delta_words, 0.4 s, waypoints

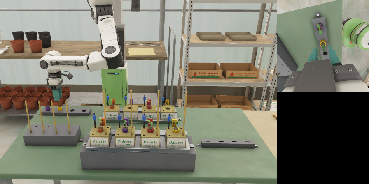R -446 634 1335, 0 100 0, 2 0 100, 38. Base. Camera 738, 0 41 91, 100 0 0

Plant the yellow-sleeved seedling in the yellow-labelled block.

R right 1 down 55 near 1 B500500500
